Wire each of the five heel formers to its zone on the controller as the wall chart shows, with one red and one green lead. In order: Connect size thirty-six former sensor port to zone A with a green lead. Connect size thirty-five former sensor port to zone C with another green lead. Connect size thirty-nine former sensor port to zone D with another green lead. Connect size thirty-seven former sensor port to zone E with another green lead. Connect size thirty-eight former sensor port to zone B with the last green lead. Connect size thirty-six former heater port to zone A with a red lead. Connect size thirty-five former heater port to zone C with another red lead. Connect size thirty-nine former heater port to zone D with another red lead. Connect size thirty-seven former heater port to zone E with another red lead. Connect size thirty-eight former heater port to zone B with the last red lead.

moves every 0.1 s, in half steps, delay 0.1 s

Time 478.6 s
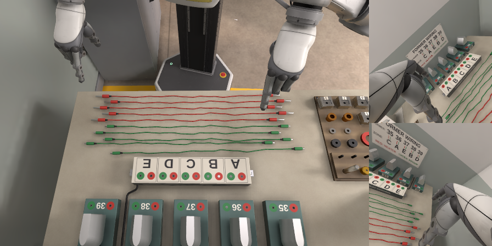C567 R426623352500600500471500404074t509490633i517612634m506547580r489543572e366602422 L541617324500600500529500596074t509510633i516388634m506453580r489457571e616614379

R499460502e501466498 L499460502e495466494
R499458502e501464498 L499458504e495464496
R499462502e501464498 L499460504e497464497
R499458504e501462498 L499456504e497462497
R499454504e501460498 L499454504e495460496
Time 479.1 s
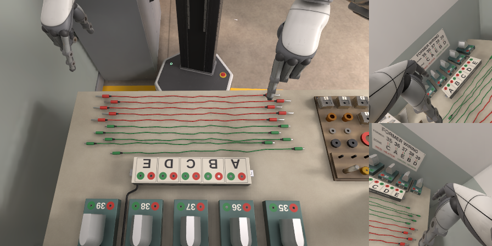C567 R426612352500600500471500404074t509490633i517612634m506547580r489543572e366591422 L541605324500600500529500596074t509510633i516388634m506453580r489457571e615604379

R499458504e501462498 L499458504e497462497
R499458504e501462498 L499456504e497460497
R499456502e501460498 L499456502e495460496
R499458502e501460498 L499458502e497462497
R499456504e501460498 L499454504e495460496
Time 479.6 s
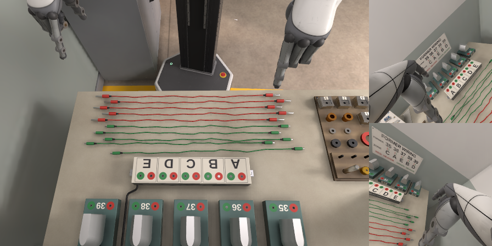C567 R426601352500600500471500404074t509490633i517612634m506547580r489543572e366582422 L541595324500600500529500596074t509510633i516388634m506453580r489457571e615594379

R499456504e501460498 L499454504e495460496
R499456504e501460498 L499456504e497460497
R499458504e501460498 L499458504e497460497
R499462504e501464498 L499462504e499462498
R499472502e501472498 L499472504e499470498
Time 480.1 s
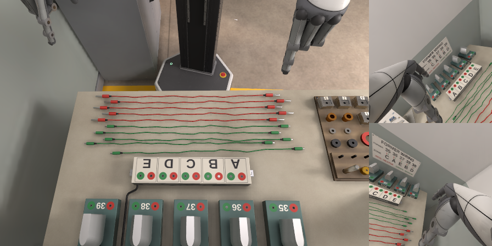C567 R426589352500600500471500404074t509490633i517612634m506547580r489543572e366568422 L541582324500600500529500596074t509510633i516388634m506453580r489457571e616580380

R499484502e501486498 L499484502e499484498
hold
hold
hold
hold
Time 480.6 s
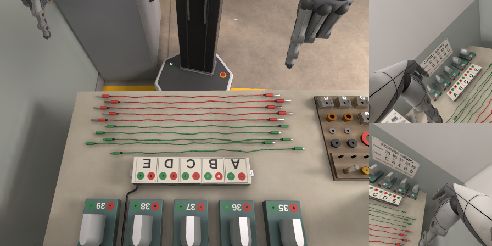C567 R426586351500600500471500404074t509490633i517612634m506547580r489543572e366566422 L541579324500600500529500596074t509510633i516388634m506453580r489457571e616578380

hold
B501500501
B505500510
B513500527
B522501544
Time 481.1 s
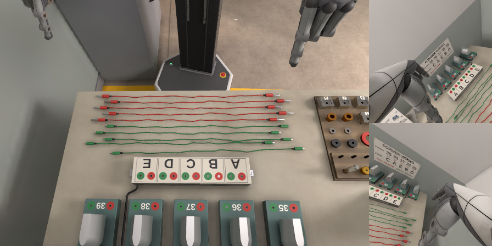C567 R428586349500600500473500404074t509490633i517612634m506547580r489543572e366566419 L544579325500600500527500596074t509510633i516388634m506453580r489457571e617578380

B528502555
B530502560
B529501557
B524501547
B515501532
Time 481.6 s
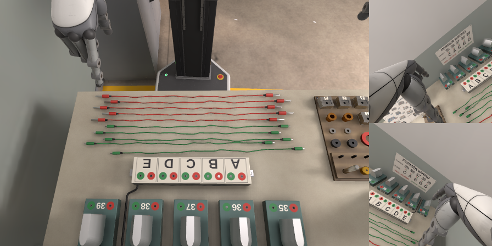C567 R459587319500600501495501400074t509490633i517612634m506547580r489543572e383566374 L577580320500600501505499600074t509510633i516388634m506453580r489457571e636578394

B506501515
hold
hold
hold
L499502496
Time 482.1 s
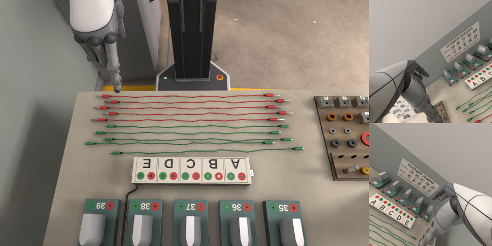C567 R462585319500600500498500400074t509490633i517612634m506547580r489543572e385565369 L580579323500600500502500600074t509510633i516388634m506453580r489457571e638578396

hold
hold
hold
hold
hold
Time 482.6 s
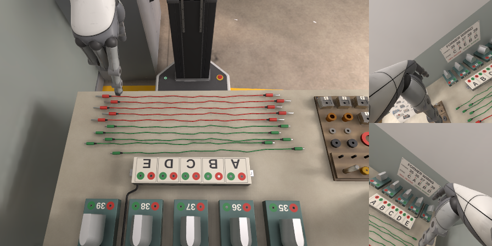C567 R463586318500600500498500400074t509490633i517612634m506547580r489543572e385566369 L581579322500600500502500600074t509510633i516388634m506453580r489457571e638578396

hold
hold
hold
hold
hold
hold
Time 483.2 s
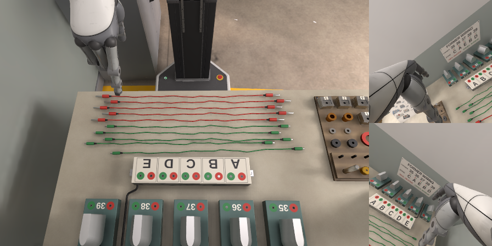C567 R462586318500600500498500400074t509490633i517612634m506547580r489543572e385566369 L580579322500600500502500600074t509510633i516388634m506453580r489457571e638578396

hold
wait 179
R499500502501500498500
R506504502502500494500
R515508500501498488500e501510498
R525512499502498480500e498514499
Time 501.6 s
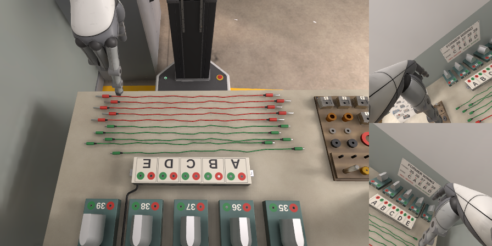C567 R464587318503600501498501400074t509490633i517612634m506547580r489543572e385567369 L580579322500600500502500600074t509510633i516388634m506453580r489457571e638578396

R534516499504498472500e496524499
R542518498506498466500e499528498
R551516498510500459500e496532499
R557514498512500449500e494540500
R563506497515502442500e491546502
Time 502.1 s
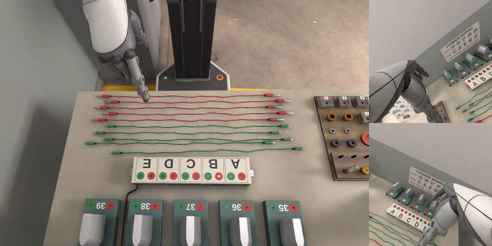C567 R477591317533594507500508400074t509490633i517612634m506547580r489543572e384574369 L580579322500600500502500600074t509510633i516388634m506453580r489457571e638578395

R570498501517506432500e496556499
R579484508524510424500e496560501
R582468511530512417500e502558499
R575454507538514411500e506564500
R560440501546516405500e506568502
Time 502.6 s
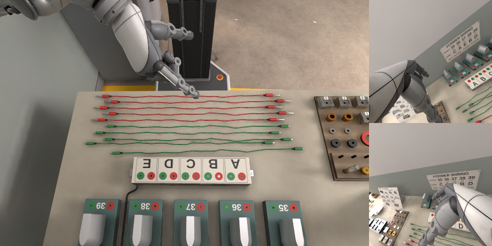C567 R500586318585550519505529404074t509490633i517612634m506547580r489543572e384588369 L580579322500600500502500600074t509510633i516388634m506453580r489457571e638578396

R539430488552520400500e507572504
R512430474559522396500e510582507
R482430455564522394500e511584512
R451444440567522390500e513584514
R422464425569524389500e512582518
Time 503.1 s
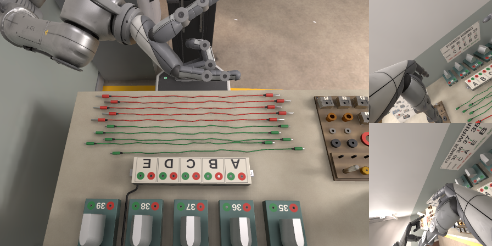C567 R505563309589454501532560426074t509490633i517612634m506547580r489543572e385606371 L580579322500600500502500600074t509510633i516388634m506453580r489457571e638578396

R400490415572526387500e517584520
R394516422574522386500e528586518
R408530444575512376500e542586514
R429546463576502366500e558584508
R446568478573500363500e566580509
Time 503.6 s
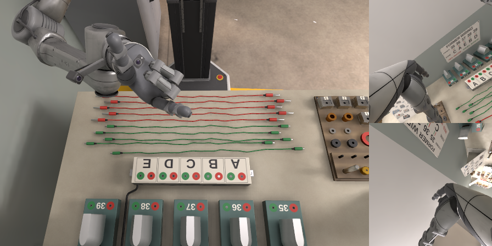C567 R479562288514417446577544454074t509490633i517612634m506547580r489543572e389622375 L580579322500600500502500600074t509510633i516388634m506453580r489457571e638578396

R456594487568502365500e568576511
R462618495563508375500e566570515
R465646500561516389500e560566522
R455674504562528408500e548560528
R432690512562540430500e524548532
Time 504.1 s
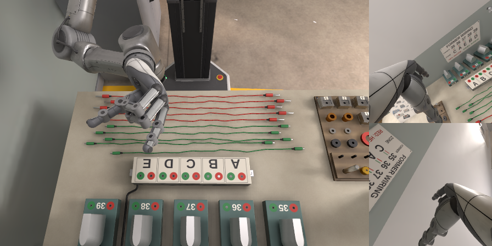C567 R464594282448495415581466453074t509490633i517612634m506547580r489543572e405641380 L581579322500600500502500600074t509510633i516388634m506453580r489457571e638578396

R410692522559548448500e501536534
R402682538555550462500e489528532
R408664553552548471500e487522530
R420640560546546478500e488518526
R434614564538542482500e491514523
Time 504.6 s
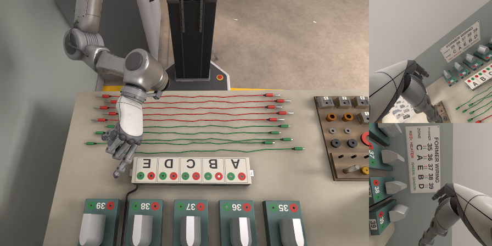C567 R439650293432562461531476408074t509490633i517612634m506547580r489543572e403653391 L580579322500600500502500600074t509510633i516388634m506453580r489457571e638578396

R445592561532536489500e493512519
R455572554527528493500e496510515
R467550543520522495500e497506510
R479532531514516496500e499502504
R489516518507508498500
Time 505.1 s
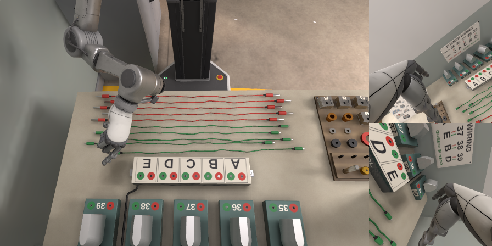C567 R427672308432573497503498400074t509490633i517612634m506547580r489543572e401655396 L580579322500600500502500600074t509510633i516388634m506453580r489457571e638578396

hold
hold
hold
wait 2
R497496503
hold
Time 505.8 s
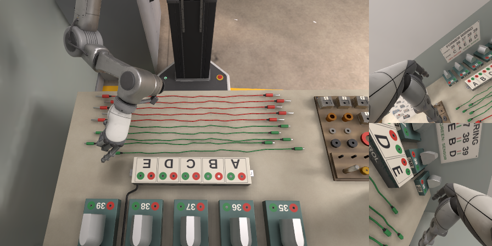C567 R426673309432574499501500400074t509490633i517612634m506547580r489543572e401655396 L580579322500600500502500600074t509510633i516388634m506453580r489457571e638578396

hold
hold
Rt500502501i499498501 L497502503t500498501i500503501
R499506502t501506501i500491502 L498526499500500494500t501494501i500508501
R499512502t502509501i500487502 L501552498499500487500t501491501i500511501
R498516501t502510500i500486500 L502576494499500481500t502490500i500511500
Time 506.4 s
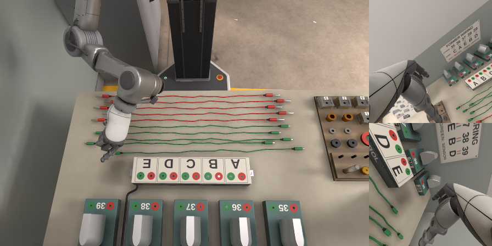C567 R426673310432574499501500400071t509492633i516609635m506547580r489543572e401655396 L581582322502600500502500600070t509508633i516392635m506453580r489457571e638579396

R497518503t501507500i500490499 L500592494500500477500t501493500i500510500
R499522504i500491500 L500600494499500475500i500510500
R499522504t501502498i500491500 L502602492499498475500t501498499i500510500
R497524503t501506500i500490500 L502602492498498477500t501494500i500511500
R498524501500502500500t502509500i500489500 L502604494498500477500t502491500i500511500
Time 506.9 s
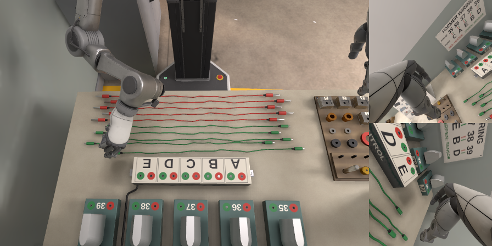C567 R426680310432574499501500400049t511503634i516588636m506547580r489543572e402657399 L583610319524597500501499600049t511497634i516411635m506453580r489457571e637592395

R498524501t502510500i500489500 L502604494501500475500t502490500i500511500
R499522502t502511500i500489500 L502602492501500475500t502490500i500511500
R499522502t502510500i500489500 L500602492499500475500t502490500i500511500
R499522504t502509500i500495500 L502604492499500475500t502491500i500505500
R499522504t501508500i500495500 L502604492498500477500t501492500i500506500
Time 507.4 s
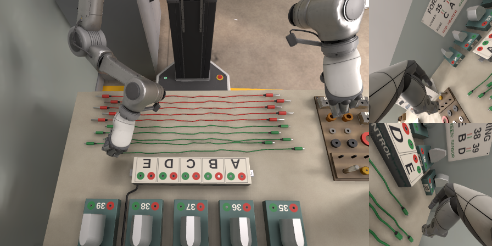C567 R426687310432574500500500400025t513519634i517572636m507547580r489543572e403659400 L585639316546589500501499600026t513482634i516428636m506453580r489457571e632607393

R499520502t502509501i500497500 L502604492498500477500t501491500e472552488
R498518501t502510501 L502602492499500475500t502490500e469548485
R498516501t500504499i500493498r500500499 L504604493499500475500t500496499i500506498e465552486
R498516501t502520494i503478493m500500497r500500497 L504604493498500477500t501481494i503521492m500500497r500500498e463554490
R499516502t500502500i499501500m500499500r500500499 L504600493498500477500t500499500i500499500m501500500r500500501e462552489
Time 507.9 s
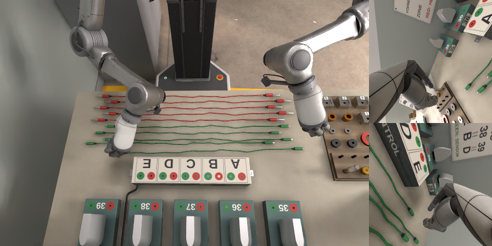C567 R426692310432574500500500400011t515530634i517567635m507547580r489543572e403660401 L586665314564577500500499600011t515470634i517433635m507453580r489457571e626619390

R499514502t500507499i500497499m500500499 L502592494500500479500t500500501m500500501r500500501e460548488
R499512502t499494502i498513503m500500502r500500502 L502586494499500481500t499503502i499494503m500500501r500500501e461544491
R499512504t499497501m500500501r500500501 L504574495499500483500t501485495i503515494m500500497r500500497e463538491
R499512504i499507502 L504562495498500485500t500500501i499498501m500501500r501500500e467534493
R499510502 L501550496499500489500i498492502m500500501r500500501e471528494
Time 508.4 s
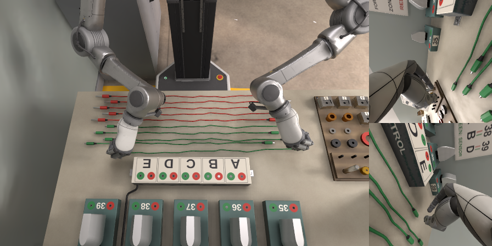C567 R426696310432574500500500400006t516534634i517566635m507547581r489543571e404661402 L588691311579562501499500600000t517459631i519444632m507453578r489457570e614633388

R499508502 L501540498500500492500e474522495
L500522500499500496500e485512496
Li500499500
hold
hold
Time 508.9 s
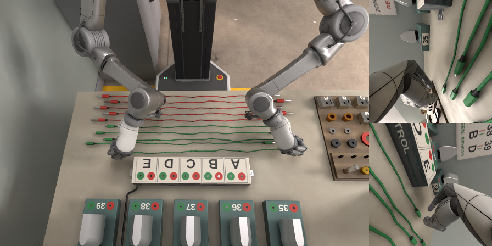C567 R426698310432574500500500400008t516533634i517568636m507547581r489543571e404661403 L589698310582557501499500600008t516466635i517433635m507453580r489457572e611636387

hold
L499498502
hold
L499496504
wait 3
R498514499 L502514499501500498500
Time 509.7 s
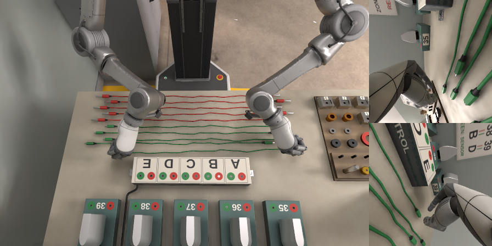C567 R426698310432574500500500400008t516533634i517568636m507547581r489543571e404661403 L589698311582558500499500600008t516467635i517433635m507453580r489457572e612636387

R497530495 L503530497
R499534498e505500497 L501534498
R500530500 L502532501
R499526502 L501526502
R499520502 L499518502
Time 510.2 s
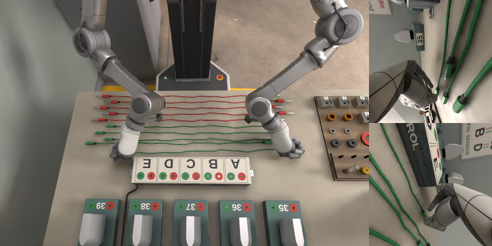C567 R426706309432573500500500400008t516534634i517568636m507547581r489543571e406662403 L589706310582557501499500600008t516467635i517433635m507453580r489457572e608640388

R499510504 L499508502
hold
Li500499500
Rt500499500
Rt500501500i500498500 Lt500498500i500501500
R499506504t501504500i501495500 L499502504t501494500i501504500
R498502506 L498500506
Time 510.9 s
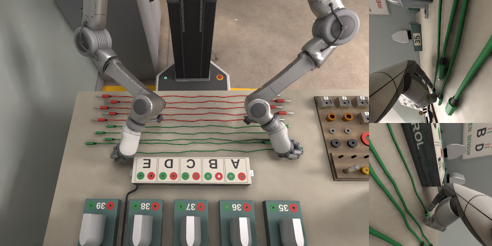C567 R426706309432573500500499400007t516534634i516567636m507547581r489543571e406662403 L589707310582557501499500600007t516466635i516433635m507453580r489457572e608640388

Rt501505500i501493500 Lt501493500i501505500
Rt501504500i501492499 Lt501492499i500506500
Rt500504500i501491499 Lt502492499i501506500
R496504505502500499500t500504500i501491499 L501502502t502491499i501507500
Rt500502499i501493498m500500499 Lt501494498i501505498
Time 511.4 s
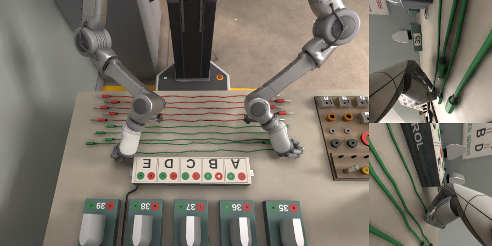C567 R426706309432574499500499400000t517539635i517564637m507547581r489543571e406662403 L589707311582557501499500600001t516462636i517437637m507453580r489457572e608640388

R499502504t501506498i502490496m500500498r500500498 L501500502t501490496i501509496m500500498r500500498
R501490502t501511496i503486494m500500496r500500497 L498488501t501485495i502513495m500500496r500500497
R505476504t501512496r500500497 L494472500t501485495r500500497
R508464502t501510497i501490497m500500497r500500497 L491460502t501488496i502511496m500500497r500500497
R507464504t500506498i500494498m500500497r500500497 L491462504t500492498i501508498m500500497r500500497e505482489
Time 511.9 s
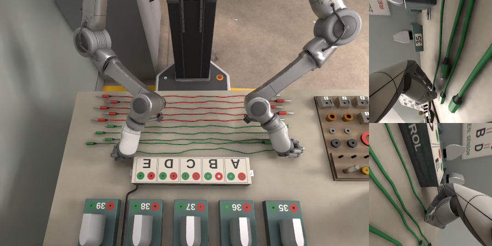C567 R427703309433574500500500400000t517539634i518561636m507547577r489543568e405662403 L588703310582557501499500600000t517460635i517438636m507453577r489456569e609639388

R505476504t500505498i500495498m500500497r500500497 L493476502t500493498i501507498m500500497r500500497
Rm500500497r500501497 Lm500500497r500499497
Rm500500497 Lm500500497
Ri501495499r500502499 L499498502m500500498r500499499
R499496502499500498500 L498494501499500502500
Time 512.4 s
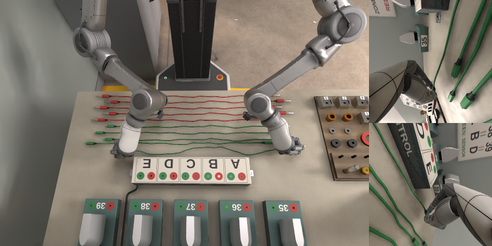C567 R428699309433574500500501400000t517538634i517561636m507547572r489544564e406662402 L587700310582557501499500600000t517461635i517438636m507452572r489456564e610637387

R500482500498502487500 L490482499498500514500
R501468498498502477500 L482468497498498529500
R502464499498502470500 L476462497498498535500
R502464499497504468500e485494502 L476464495498498535500
R501462498496504470500 L474466495498498535500
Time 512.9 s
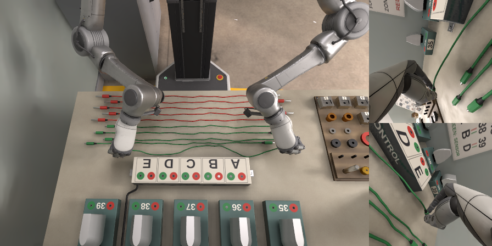C567 R429694309447585500498499400000t517539634i517562636m507547572r489545564e402661404 L583694309568573501498501600000t517461635i517438636m507452572r489455564e615634389

R501462496496504470500 L473466494496498534500
R503468497498504470500 L469468493496498534500
R505474497498504470500 L469470493498498535500e512488503
R503480497496502470500 L473476494498498535500e513490506
R503486497496502470500 L474482495496498534500e512496510
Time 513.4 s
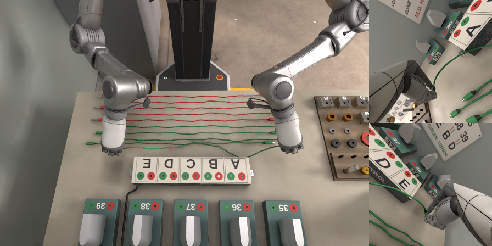C567 R431686307471596499495498400000t517539634i517562636m507547572r489545564e401661405 L575687307544590500496502600000t517461635i517438636m507452572r489455564e619631391

R502488499496504470500 L476486495496498534500
R503490497497504468500 L476486495498498537500
R503494497499504468500 L474488495498498537500
R502494499498504470500 L472492496496498534500
R502494499496504470500 L470494496496498534500
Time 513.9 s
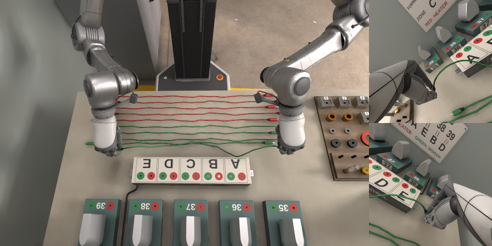C567 R434684306503600497490497401000t517539634i517562636m507547572r489545564e400663409 L566684305509600498493502600000t517461635i517438636m507452572r489455564e622632396

R502496499496504470500 L470494496498498535500
R503498497496502470500 L469494493498498535500
R503498497496502470500 L469498493496498534500
R502502499496504470500 L473500494496498534500
R502504499496504470500 L478502498496498536500t500492498i501509497e499518518
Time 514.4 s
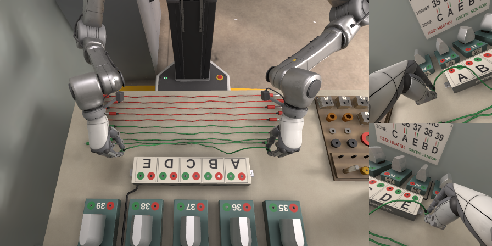C567 R436683305531595494487498401000t517539634i517562636m507547572r489545564e401666414 L556683303476597496491501600000t517461635i517438636m507452572r489455564e622637400

R503512497498504470500 L480508496496498534500t500493498i501508497
R505524497498504472500 L480518496497498532500t500492498i501509497
R503538497498502479500 L481534494499498527500t500492498i501507498r500499499
R499546498498502487500 L487550494498498520500t500491497i501508497
R496544499498502491500 L493552496498498516500t500492498i501507498
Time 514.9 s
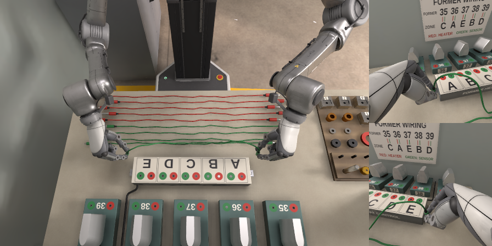C567 R438688303552585491484500401000t517539634i517562636m507547572r489545564e403669418 L550687301451587494489500599000t516462635i517438636m507452572r489455564e621642404

R500538500498502491500 L498544499499498512500t500491497i501508497
R508524502 L493526502t501490497i502509497m500500499
R514512502 L486512504t500491497i501508497m500500498r500500499
R514502502t502506499m500500501 L482504503t500493498i501507498m500500499
R512500501t502506499 L485500502t500493498r500501500
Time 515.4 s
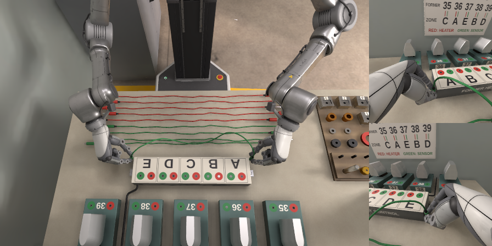C567 R440697303557582490483500402000t517539634i517562636m507547572r489545564e407671420 L547697300443582493488500599000t517461635i517438636m507452571r489454563e615649407

R512498501t502506499 L487498501t500493498m500500501
R512498501t503507498i501492498m500501499 L487498502t500492498i501509497r500500501
Rt503508498i501490497m500501498r500500499 Lt501491498i502510497r500499500
Rt503509497i502489496m500501497r500501498 Lt501489497i502511496m500500498r500499499
Rt503510497i502488496m500500497r500501497 Lt501489497i502512496r500499498
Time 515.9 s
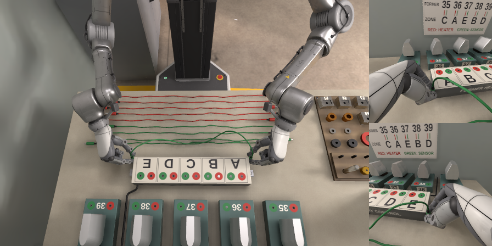C567 R441697303556582489482499402000t517539634i517562636m507548571r489546563e408671420 L546697300444583493487500599000t517461635i517438636m507452571r489454563e615650407

Rt503512496i502487495 Lt501487496i503514495m500499497
Rt503511496m500500498 Lt501487496r500500498
Rt503512496i502486495 Lt501486496i503515495r500500499
R497484503t504520492i504478491m500500501 L498492501t502478491i504523490m500500501
R484466504t505529487i506469485m500500501 L510484503499502502500t503469486i506532484m500500501r500500501
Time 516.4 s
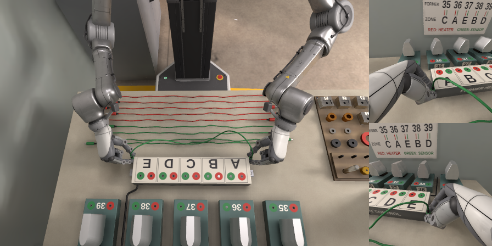C567 R441696303556582490482500402000t517540634i517562636m507548568r489546561e407671420 L546697300444582493487500599000t517460635i518438636m507451568r489454560e615649407

R482436503500502500500t505529487 L514468502499504502500t503469486m500501500
R491412502t504520492i504478491m500500499 L508454502500506500500t502474489i504528487m500500499r500499500
R514404494500504500500t503518493i503480492r500500499 L502440501500508500500t501482494i503520492m500500498r500499499e528456477
R538412482500506500500t504521492i504477490 L500434500500508500500t501486495i502516494e528450475
R565436471500506500500t504524490i505474488 L497432497500510500500t501485495i502517494
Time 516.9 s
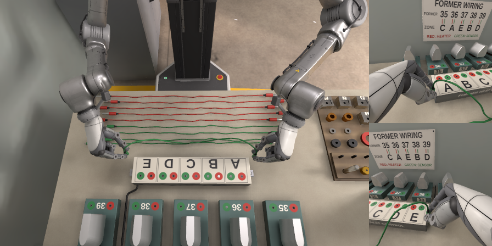C567 R442675301556582487479499402000t517540634i517562636m507548568r489546560e406668413 L548684300443582496493500600000t517460635i517438636m507451567r489453560e622640404

R584466462500506500500t504522491i504476490 L490434493500510500500t501484495
R594486456500506500500t504523491i504475490 L481444488500514500500t501482494i503518493
R596492457t504521492i503476490 L476458483500518500500t501484495i503516494
R596494457500504500500t505524490i502473488e547478447 L471470479500522500500t501483494
R596494457498506499500t505528488i504471486e531470444 L467478478500524500500t502480493i504519492
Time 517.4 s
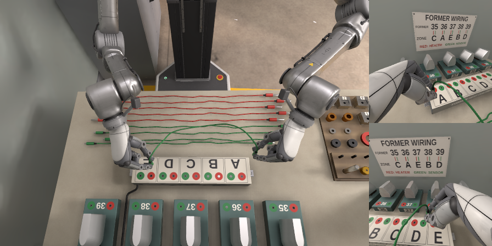C567 R465670290555582486475500403000t517540634i517562636m507548568r489546560e420666402 L543672297443582503505500600000t517461635i517439636m507451567r489453560e624631396

R592494456498506499500t505530486i506470485e529466444 L462484474500524500500t502477491i504523490
R593494458499506498500e528458439 L458488471500524500500t503474490i504526488
R594494456498506499500e523450436 L458490471500522500500t503471487i503528486
R594494456500506500500e524442432 L460492474500522500500t504468486i506530485m500500501
R591494458500506500500e531434430 L465502477501520498500t504467485i506531484
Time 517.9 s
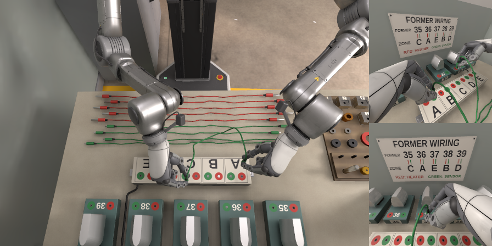C567 R494669275554582482469500405000t517540634i517561636m507548568r489546560e429652382 L532669289445582517530500595000t517460635i518439636m507451567r489453560e615621380

R591494458e540428432 L470514481500516500500t503468486
R587502458499504498500e561438447 L479526486500512500500t504468486
R578514460499506498500e585454466 L489534488498506499500t504468486
R561534468498506499500e587470481 L493536494498504499500t504468485
R540554478 L496536499t504468485
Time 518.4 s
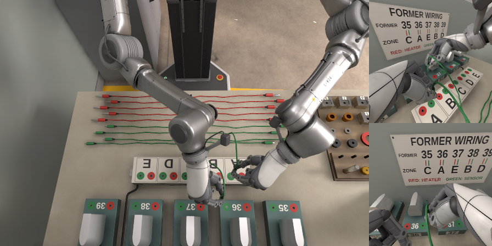C567 R517673263554582480465500406000t517540634i517561636m507548568r489546560e446638370 L528677284447582523540500592000t517460635i518439636m507451568r489453560e606623374

R520560487 L496530499t503472489i504526488m500500499
R508556494500502500500 L496526501t502481493i503519492r500500499
R501546498 L497522503t502485495i502516494
R498536501 L498518506t502484495
R497522503t505525490i505474488 L499512504501500498500t502484495
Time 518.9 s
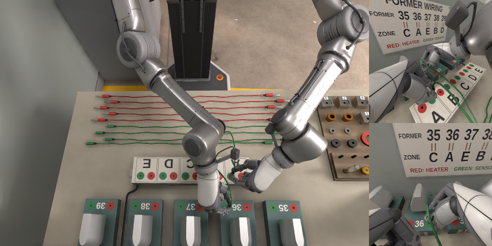C567 R521687261553582479464500407000t517540634i517561636m507548568r489546560e457638371 L527685284447582523540500592000t517461635i518439636m507451567r489453559e602627374

Rt505516494i503482493m500501499 Lt502483495i502515494r500500501
Rt504513496i502486495
R496498505t504513496
Rt504514496
Rt504514495
